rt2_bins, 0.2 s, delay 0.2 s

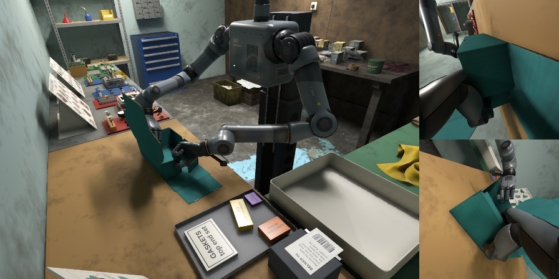R 571 -109 33, 35 18 -92, -16 98 13, 18, tips 16 32 122, 25 67 125, 6 66 124, -14 63 121. L 563 128 55, 89 -1 -45, -1 100 -6, 0, tips 16 -38 107, 24 -52 108, 6 -45 63, -14 -43 56. Base. Camera 797 857 597, -42 -76 -50, -86 50 -5

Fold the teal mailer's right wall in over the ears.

0 127 127 128 128 128 128 255 129 129 127 128 126 127 128 127 127 128 128 128 128 128 128 128 128 128 255 128 128 128 128 128 128 128 128 128 128 128 128 128 128 128
